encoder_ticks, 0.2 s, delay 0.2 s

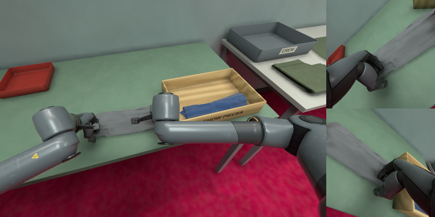R joints 55 40 -74 121 31 -84 81, 486 26 29, -8 -1 -100, 98 18 -8, 32, tips 17 23 124, 26 71 125, 6 71 125, -15 71 121. L joints -5 72 -22 141 29 -74 69, 440 267 30, -7 -2 -100, -98 -18 7, 32, tips 17 -22 124, 26 -71 124, 6 -71 125, -15 -71 121. Torso joints 583. Base. Head 0 49. Camera 128 0 535, 66 0 -75, 0 -100 0
2677,2503,1208,3426,2397,1096,2973,32,17,23,124,26,71,125,6,71,125,-15,71,121,1995,2872,1798,3658,2372,1203,2831,32,17,-22,124,26,-71,124,6,-71,125,-15,-71,121,583,0,0,2048,2049,2602

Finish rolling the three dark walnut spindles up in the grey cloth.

2685,2514,1204,3444,2404,1090,2984,32,17,22,124,25,71,125,6,71,125,-15,71,121,1984,2877,1807,3671,2373,1199,2835,33,17,-22,124,26,-71,124,6,-71,124,-14,-71,121,583,0,0,2048,2050,2601
